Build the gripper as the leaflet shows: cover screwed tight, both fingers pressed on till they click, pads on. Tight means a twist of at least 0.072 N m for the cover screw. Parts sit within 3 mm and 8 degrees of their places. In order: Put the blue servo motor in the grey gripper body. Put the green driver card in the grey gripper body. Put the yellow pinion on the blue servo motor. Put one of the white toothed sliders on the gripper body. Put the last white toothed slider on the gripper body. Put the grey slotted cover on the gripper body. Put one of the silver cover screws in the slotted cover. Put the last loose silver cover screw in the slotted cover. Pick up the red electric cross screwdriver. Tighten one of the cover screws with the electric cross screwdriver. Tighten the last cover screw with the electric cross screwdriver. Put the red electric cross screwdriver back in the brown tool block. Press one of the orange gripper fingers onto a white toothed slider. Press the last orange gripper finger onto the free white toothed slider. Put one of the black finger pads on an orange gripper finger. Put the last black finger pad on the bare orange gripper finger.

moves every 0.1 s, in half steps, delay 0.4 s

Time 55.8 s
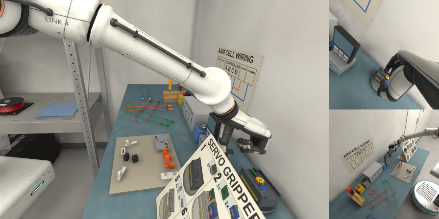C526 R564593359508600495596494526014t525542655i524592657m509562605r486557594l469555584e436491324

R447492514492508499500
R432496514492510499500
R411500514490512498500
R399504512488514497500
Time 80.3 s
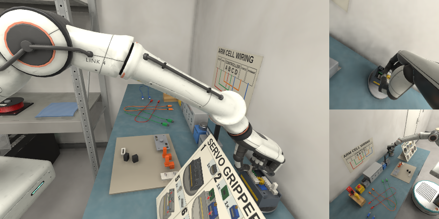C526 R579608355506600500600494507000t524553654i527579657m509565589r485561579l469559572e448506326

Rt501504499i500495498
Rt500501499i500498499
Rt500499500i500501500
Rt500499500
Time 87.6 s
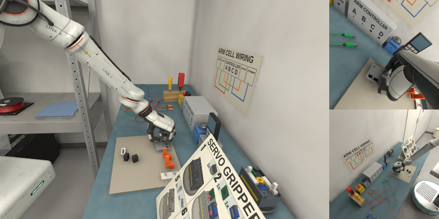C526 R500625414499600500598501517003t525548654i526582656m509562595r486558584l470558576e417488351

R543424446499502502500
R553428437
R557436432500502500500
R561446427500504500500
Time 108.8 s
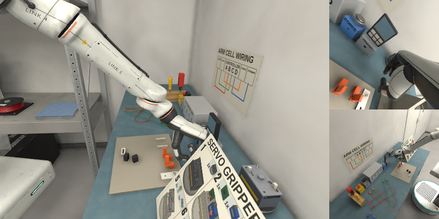C526 R526611367509596472599495516003t524549655i525585657m509562605r486557594l470555584e420482335

R493512497
hold
hold
R499498497
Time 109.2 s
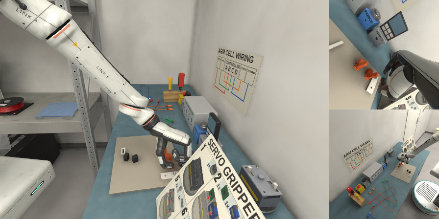C526 R514619364511593464597497522003t524549655i525585657m509562605r486557594l470555584e418481337

hold
hold
hold
R498510499
R496520499
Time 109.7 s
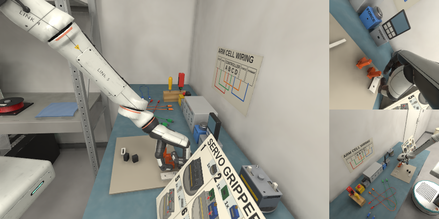C526 R514620364511593465597497522003t524549655i525585657m509562605r486557594l470555584e418481337

R496522499
R498516499
R498510499
hold
hold
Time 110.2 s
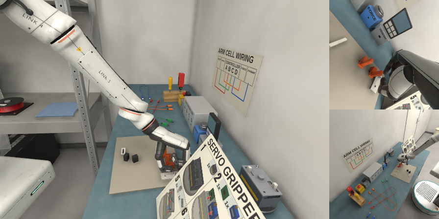C526 R514622364510593464598497522003t524549655i525585657m509562605r486557594l470555584e419483338

Rt500503500i500497500
R499498497t500505500i500495500
hold
Rt500504500i501495500
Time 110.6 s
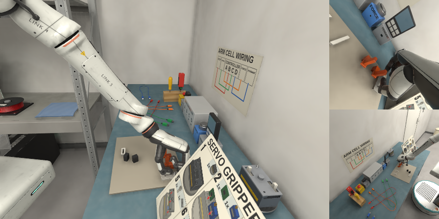C526 R514625364511593464597497522003t524549655i525585657m509562605r486557594l470555584e421484339

Rt500503500i501495500
Rt500503500i501495500
Rt500504500i500495500
Rt500500499i500499499
Rt501503497i501497497m500500498r500500497l500501498
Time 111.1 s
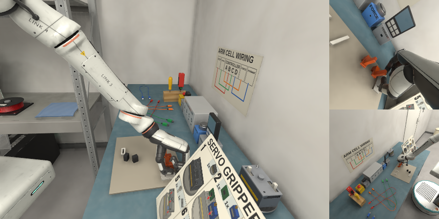C526 R514625364511593465597497522000t524553655i526581657m509562605r486557594l470555584e421484339

Ri501497497m500500495r500500496l501500496
Rt501504498i500496498r500500496l501500496
Rm500500495r500500496l501501496
Rm500500496r500500496l500501497
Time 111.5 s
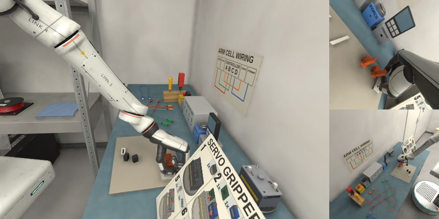C526 R514625364511593465597497522000t524555656i526578658m509562605r486557594l470555584e421484339

Rm500500496r500501496l500501497
Rm500501496r500501497l500501497
hold
R498492499r499502498
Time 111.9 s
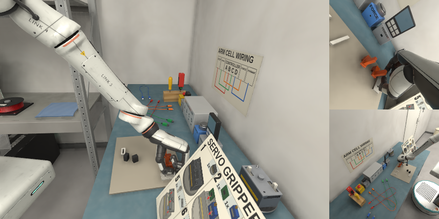C526 R514625364511593465597497522000t524555655i526578657m509562600r486557589l470556580e421484339

R498488499
R497484497
R497480497
R499480497
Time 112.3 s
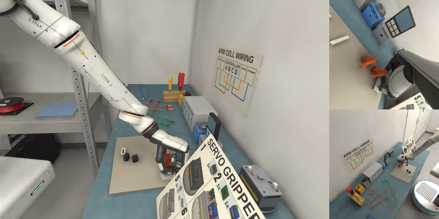C526 R514625364511593465597497522000t524555655i526577657m509563595r486558585l470557576e421484339

R498484499
R498490499
hold
hold
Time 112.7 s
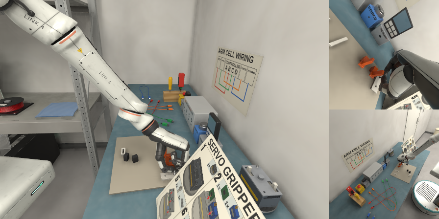C526 R514622364511593465597497522000t524555655i526578657m509563594r485559584l469558576e419482337

R499498497
hold
hold
R499498497
hold
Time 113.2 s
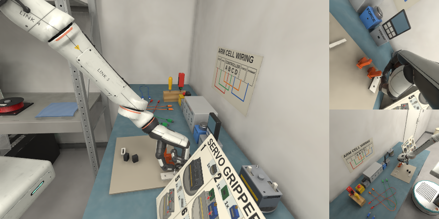C526 R514620364511593465597497522000t524555655i526578657m509563594r485559584l469558576e418482337

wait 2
R509480499
R526464499500502500500
R551458503503508499500
R571464504503514499500
R590468505503518499500
R602472503503520497500
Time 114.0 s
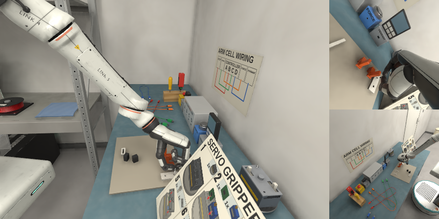C526 R515619364511593465597497522000t524555655i526577657m509563594r485559584l469558576e418481336

R605474496504522495500t500503499
R601474484504522495500
R598472470505522493500
R591472454503520493500
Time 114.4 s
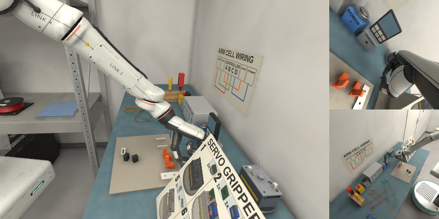C526 R530611365508593465599497513000t524555655i526578657m509563594r485559584l469558576e423485337

R585472437503522493500
R574476426503522493500
R566478419503520493500
R560482418502518494500
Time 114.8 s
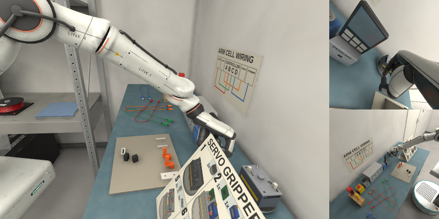C526 R552606362503594467600495495000t524554655i526577657m509563594r485559584l469558576e435496339

R550490427500514494500
R543502440500510496500
R525512463499506497500
R512520479
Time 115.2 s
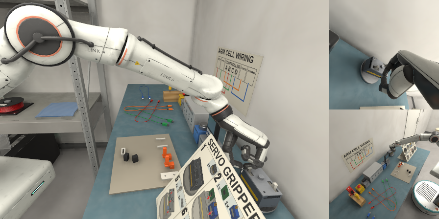C526 R570601347501595469597493479000t524554655i526577657m509563594r485559584l469558576e445505335

R503514493
hold
hold
hold
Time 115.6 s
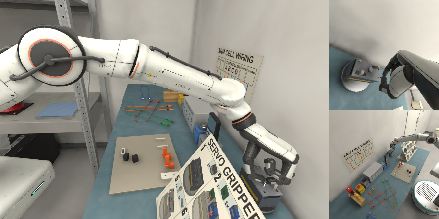C526 R579602335499595470595492471000t524554655i526577657m509563594r485559584l469558576e451512331

R496498499501500498500
hold
hold
hold
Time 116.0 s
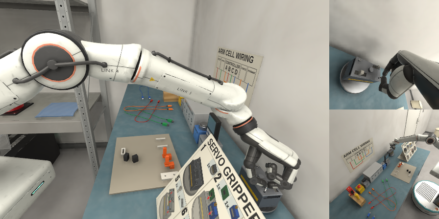C526 R580604334500595470595491471000t524554655i526577657m509563594r485559584l469558576e451514331

hold
R499502497
R498506499t499503499m500500501l501500501
R498506499i500497499m500500502r500500501
R498504499r500499502l501499502
